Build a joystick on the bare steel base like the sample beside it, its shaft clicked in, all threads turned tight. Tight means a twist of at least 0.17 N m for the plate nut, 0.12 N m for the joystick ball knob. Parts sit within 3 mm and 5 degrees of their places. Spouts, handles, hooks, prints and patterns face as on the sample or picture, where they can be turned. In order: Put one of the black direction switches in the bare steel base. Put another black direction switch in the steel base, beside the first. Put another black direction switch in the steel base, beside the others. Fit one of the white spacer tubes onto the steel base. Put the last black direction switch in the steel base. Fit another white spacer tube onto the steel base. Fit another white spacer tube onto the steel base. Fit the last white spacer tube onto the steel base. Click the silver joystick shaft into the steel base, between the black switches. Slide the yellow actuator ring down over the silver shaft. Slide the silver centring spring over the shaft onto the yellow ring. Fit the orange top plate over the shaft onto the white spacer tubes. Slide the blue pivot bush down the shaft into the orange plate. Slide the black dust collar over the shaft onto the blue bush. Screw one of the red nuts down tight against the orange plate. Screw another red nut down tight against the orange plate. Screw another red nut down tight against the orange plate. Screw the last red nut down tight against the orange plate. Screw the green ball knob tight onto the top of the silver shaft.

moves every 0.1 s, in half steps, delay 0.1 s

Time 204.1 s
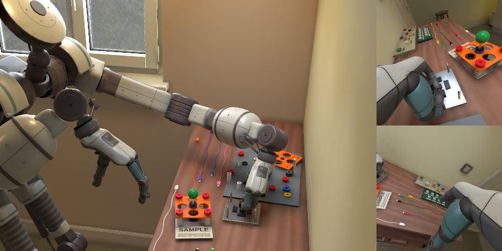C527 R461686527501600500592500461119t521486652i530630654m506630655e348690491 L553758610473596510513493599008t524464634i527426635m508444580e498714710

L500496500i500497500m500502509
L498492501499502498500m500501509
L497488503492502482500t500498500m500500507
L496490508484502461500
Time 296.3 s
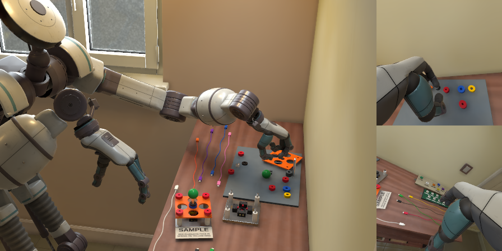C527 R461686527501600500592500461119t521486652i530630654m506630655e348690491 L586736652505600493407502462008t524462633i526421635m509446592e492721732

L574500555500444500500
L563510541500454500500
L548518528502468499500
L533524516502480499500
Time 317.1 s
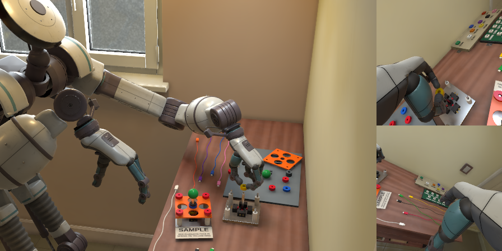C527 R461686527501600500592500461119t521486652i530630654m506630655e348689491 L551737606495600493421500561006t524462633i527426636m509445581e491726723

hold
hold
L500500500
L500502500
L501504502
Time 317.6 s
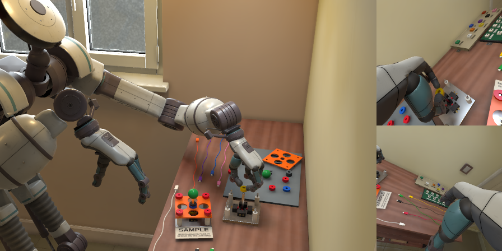C527 R461686527501600500592500461119t521486652i530630654m506630655e348689491 L552738606495600492421500561006t524462633i527426636m509445581e491726723

L501506502
L500506500
L500506500
L500506500t501496498i500504498
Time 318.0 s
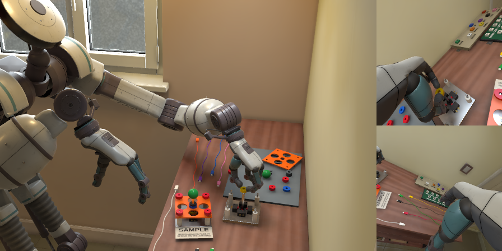C527 R461686527501600500592500461119t521486652i530630654m506630655e348689491 L552739606495600492421501561006t524462633i527426636m509445581e490727724

L500508500
L500508500
L500506500
L500506500
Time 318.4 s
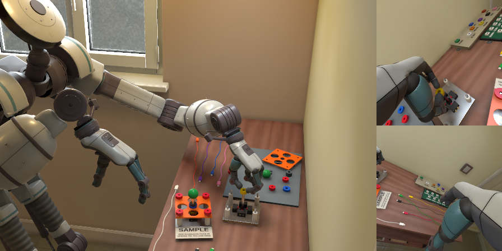C527 R461686527501600500592500461119t521486652i530630654m506630655e348689491 L552740606495600492421500561006t525462633i527426636m509445581e490727724

L500506500
L500508500
L500506500
L500506500
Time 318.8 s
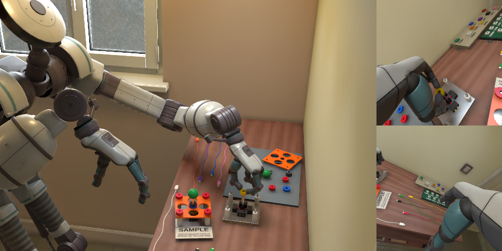C527 R461686527501600500592500461119t521486652i530630654m506630655e348689491 L552742606495600492421500561006t525462633i527426636m509445581e490728724

L500506500
L500508500
L500510500
L500512500
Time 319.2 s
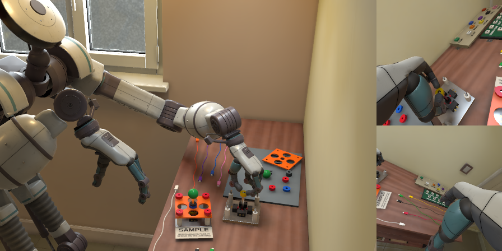C527 R461686527501600500592500461119t521486652i530630654m506630655e348689491 L552743606495600492421500561006t525462633i527426636m509445581e489728724

L500512500
L500512500
L500512500
L500514500
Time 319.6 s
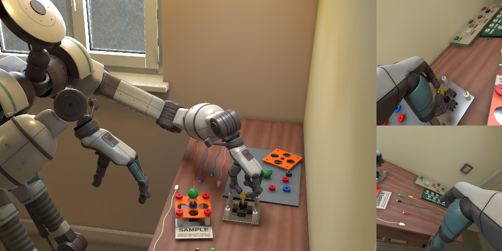C527 R461686527501600500592500461119t521486652i530630654m506630655e348689491 L552745606495600492421500561006t525462633i527426636m509445581e489730724

L500512500e500500506
L500512500
L500512500
L500512500
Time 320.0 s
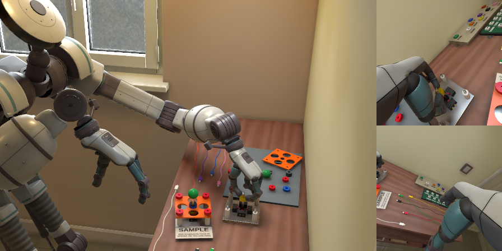C527 R461686527501600500592500461119t521486652i530630654m506630655e348690491 L552748606495600492421500561006t525462633i527426636m509445581e488730725

L500512500
L500512500
L500514500
L500514500
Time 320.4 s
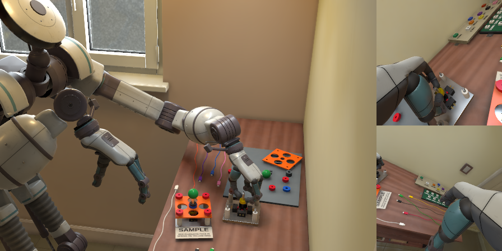C527 R461686527501600500592500461119t521486652i530630654m506630655e348690491 L552750606495600492421501561006t525462633i527426636m509445581e488731725

L500514500
L500512500
L500512500
L500512500
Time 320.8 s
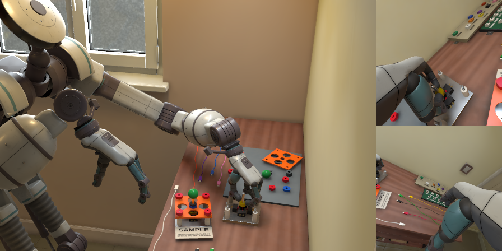C527 R461686527501600500592500461119t521486652i530630654m506630655e348690491 L552753606495600492421500561006t525462633i527426636m509445581e487732725

L500512500
L500512500
L500512500
L500512500
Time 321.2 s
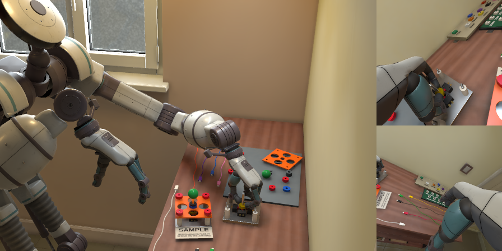C527 R461686527501600500592500461119t521486652i530630654m506630655e348690491 L552755606495600492421500561006t525462633i527426636m509445581e486733726

L500510500
L500508500
L500506500
L500506500
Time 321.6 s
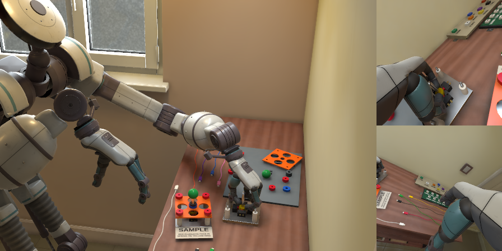C527 R461686527501600500592500461119t521486652i530630654m506630655e348690491 L552757606495600492421500561006t525462633i527426636m509445581e486734726

L500508500
hold
L498508501
L500500500
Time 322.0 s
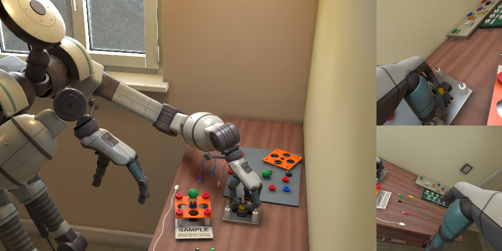C527 R461686527501600500592500461119t521486652i530630654m506630655e348690491 L552758606495600492421501561007t525463633i527426635m509445581e486734726

hold
hold
hold
hold
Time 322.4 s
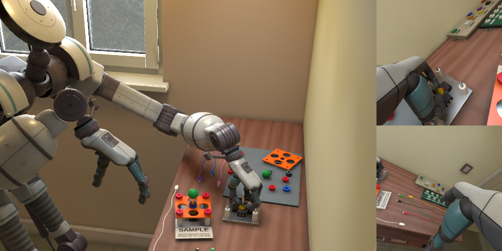C527 R461686527501600500592500461119t521486652i530630654m506630655e348690491 L552757606495600492421501561007t525462633i527426635m509445581e486734726

hold
L500502500t500497499i500503499
Lt500499500i500501500
Lt500501500i500499500
hold
Lt500502500i500498500
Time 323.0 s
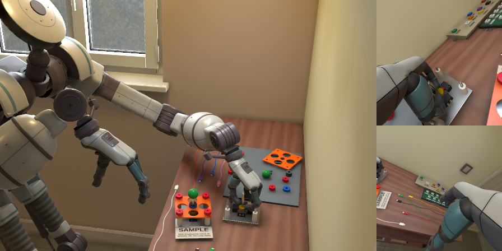C527 R461686527501600500592500461119t521486652i530630654m506630655e348690491 L552757606495600492421501561007t525463633i527426635m509445581e486734726

hold
Lt500503500i499496500
Lt500503500i499495501
Lt500503500
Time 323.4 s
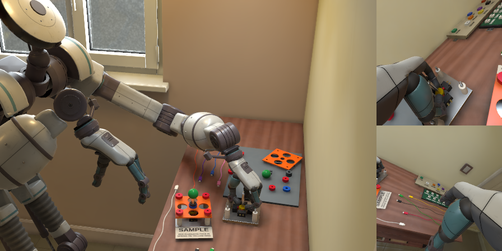C527 R461686527501600500592500461119t521486652i530630654m506630655e348690491 L552758606495600492421501561010t525465633i526424635m509445581e486734726

Lt500501500i499496501
L500500500t500499500
L500492500t500498500
L500480500
L502462499m500500502
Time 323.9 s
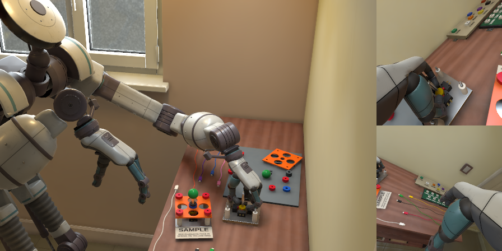C527 R461686527501600500592500461119t521486652i530630654m506630655e348690491 L551757606495600492421501561013t524466633i526420635m509445581e486734726

L501450502t500499500m500501507
L501436508i500501499m500501509
L500430519502500499500m500500507
L501438538502498499500i500501500m499500505
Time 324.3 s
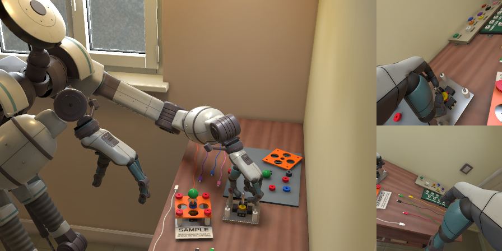C527 R461686527501600500592500461119t521486652i530630654m506630655e348690491 L552748606495600492421501561011t524464633i526419636m509446587e488731725

L502454559502498499500i500499500
L502472584502496499500m500500502
L503486601504496499500e485484586
L502498609504496499500m500500501e476484595
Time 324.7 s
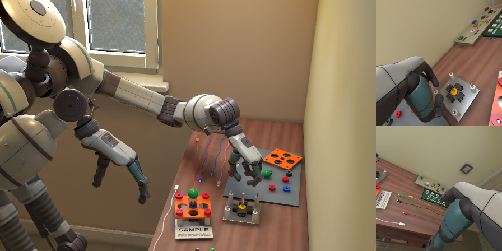C527 R461686527501600500592500461119t521486652i530630654m506630655e348690491 L552738617496600493420501560011t524464633i526419635m508446592e488727733

L502508614504496499500
L502514614504494499500
L504518615504494499500
L504518613504494499500
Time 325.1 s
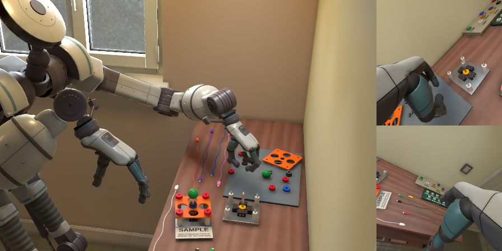C527 R461686527501600500592500461119t521486652i530630654m506630655e348689491 L553739640498600496418501557011t524464633i526419635m508446593e482724753

L504520613
L502524609502496499500
L503526605504496499500
L503528592504496499500
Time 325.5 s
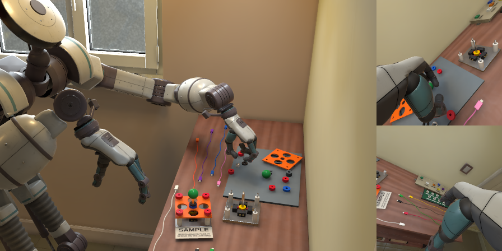C527 R461686527501600500592500461119t521486652i530630654m506630655e348689491 L553743663500600497416501554011t524464633i526419635m508446593e473720771

L502530578504496499500
L501534557e471480544
L500534536e479486531
L502530518500498500500
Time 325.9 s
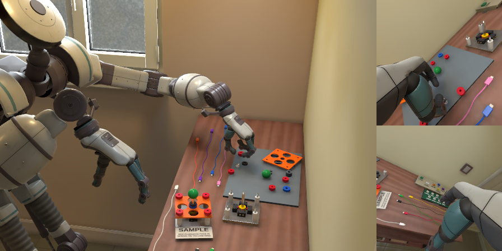C527 R461686527501600500592500461119t521486652i530630654m506630655e348689491 L554749679501600500415501552011t524464633i526419635m508446593e465716784

L502524506
hold
L499504498
hold
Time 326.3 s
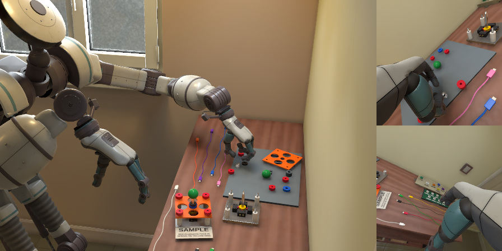C527 R461686527501600500592500461119t521486652i530630654m506630655e348690491 L554754681501600499414501552011t524464633i526419635m508446593e463716786

hold
hold
L500506500
L501512497
L501520497
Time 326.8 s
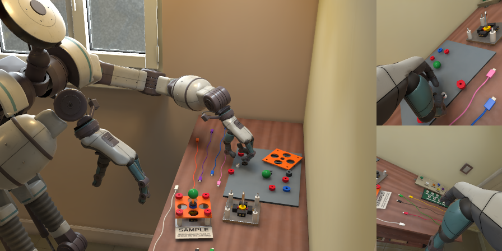C527 R461686527501600500592500461119t521486652i530630654m506630655e348689491 L554754681501600500414501551011t524464633i526419635m508446593e463716786

L499524498
L500526500
L500526500
L500524500
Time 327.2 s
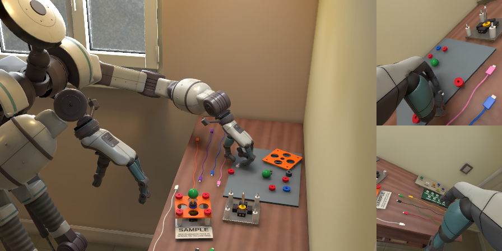C527 R461686527501600500592500461119t521486652i530630654m506630655e348690491 L554759681501600499414501552011t524464633i526419635m508446593e463718785

L500520500
L501512502
L501506502
hold
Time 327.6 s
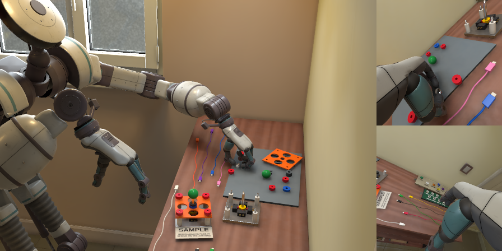C527 R461686527501600500592500461119t521486652i530630654m506630655e348690491 L554762681501600499414501552011t524464633i526419635m508446593e462719785

L500502500
Lt499497500i500503500
Lt500496500i501505500
hold
Li500505500
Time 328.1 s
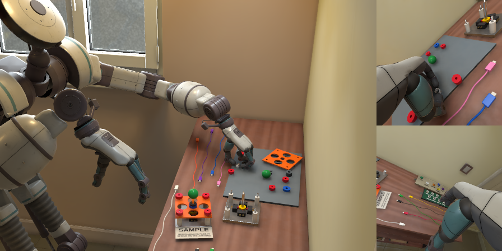C527 R461686527501600500592500461119t521486652i530630654m506630655e348689491 L554762681501600499414501551008t524462633i526421635m508446593e462719785

Lt500499500i500505500
Lt500498500
Lt500497500i501505500
Lt500500499i500501500
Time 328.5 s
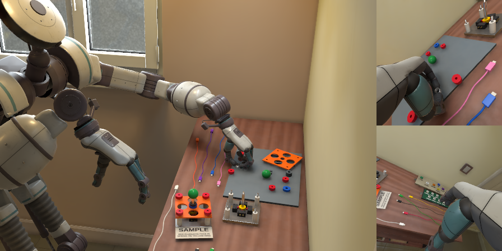C527 R461686527501600500592500461119t521486652i530630654m506630655e348689491 L554762681501600499414501551003t524460633i527426635m508446593e462719785

Lt500499499i500502499m500500497
Lm500501496
Lt500496499i500503499
Lm500500496
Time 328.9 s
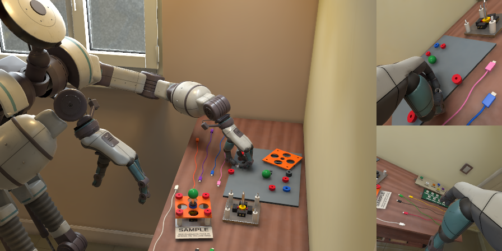C527 R461686527501600500592500461119t521486652i530630654m506630655e348690491 L554762681501600499414501551003t524460633i527427635m508446590e462719785

Lm500500496
hold
Lm500500497
L500498500m500499497
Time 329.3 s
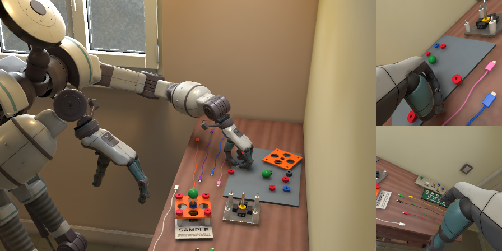C527 R461686527501600500592500461119t521486652i530630654m506630655e348690491 L554762681501600499414501551001t524459633i527428636m508446586e462719785

L500490500
L499480498
L499466492500502500500
L500458481
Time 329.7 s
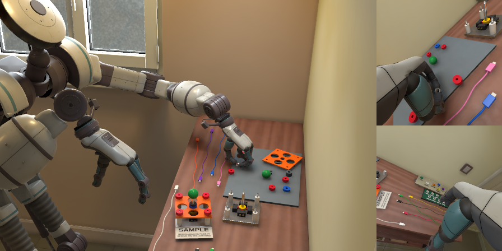C527 R461686527501600500592500461119t521486652i530630654m506630655e348690491 L554761681501600500414501551002t524459633i527427636m508445583e462719785

L500456458500504500500
L499460437500506500500
L497462414500508500500
L498460399500510500500
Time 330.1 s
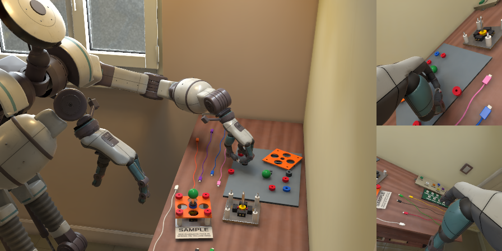C527 R461686527501600500592500461119t521486652i530630654m506630655e348689491 L554752673501600499416501554002t524459633i527427636m508445583e467719780

L496462387500512500500
L496462385500512500500e557512408
L496464385500512500500e554506407
L498464384500512500500
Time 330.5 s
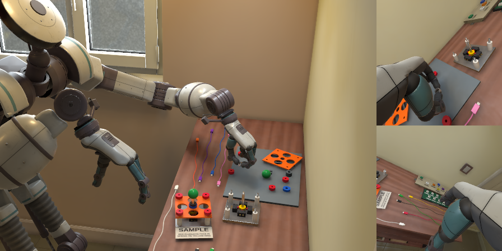C527 R461686527500600500592500461119t521486652i530630654m506630655e348690491 L553745652500600499420501560002t524459633i527427636m508445583e477724763

L497468382500512500500
L497470382500510500500
L497472389499510498500
L496476398499510498500
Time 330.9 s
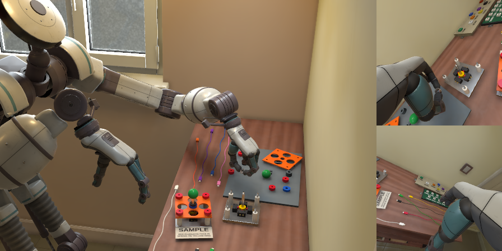C527 R461686527500600500592500461119t521486652i530630654m506630655e348690491 L552738629500600500425500566002t524459633i527427636m508445583e487724743

L497484412499510498500
L498492427500508500500
L499506449
L499520466
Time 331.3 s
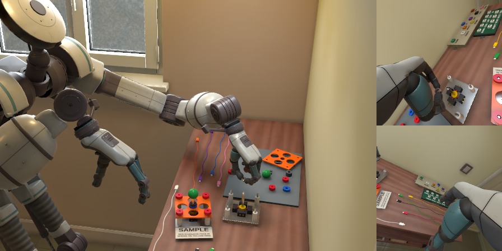C527 R461686527500600500592500461119t521486652i530630654m506630655e348689491 L552735610500600500430500571002t524459633i527427636m508445583e492724726

L499526485497502499500e497506497
L501522496
L501512502t501498499
L498506501500500500500
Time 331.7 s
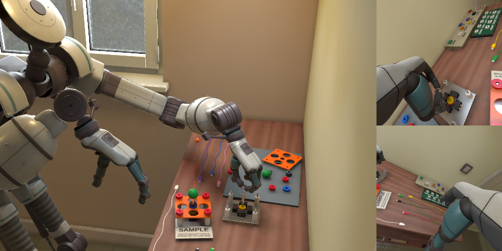C527 R461686527501600500592500461119t521486652i530630654m506630655e348689491 L552739606500600499430501572002t524459633i527427636m508445583e492724723

hold
hold
hold
L500502500
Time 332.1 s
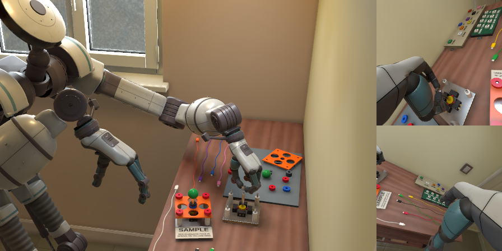C527 R461686527501600500592500461119t521486652i530630654m506630655e348689491 L552739606500600499431501572002t525459633i527428636m508445583e491725724

hold
L500506500
L500508500
L500510500
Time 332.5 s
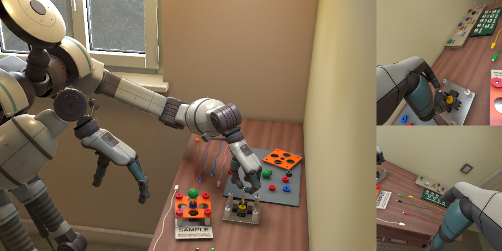C527 R461686527501600500592500461119t521486652i530630654m506630655e348689491 L552740606500600499431501572002t525459633i527428636m508445583e491725724

L500508500
L500506500
L500506500
L500506500
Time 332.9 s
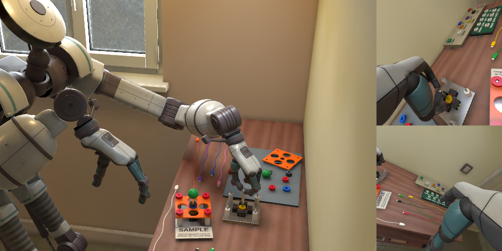C527 R461686527501600500592500461119t521486652i530630654m506630655e348689491 L552741606500600499431501572002t525459633i527428636m508445583e491726724

L500506500
L501506502t500498500
L501506502i500503498
L501506502
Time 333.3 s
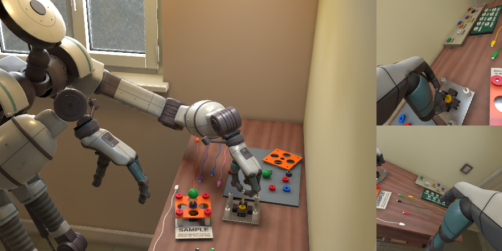C527 R461686527501600500592500461119t521486652i530630654m506630655e348689491 L552743606500600499431501572002t525459633i527428636m508445583e491726724

L500506500
L500506500
L500506500
L500508500
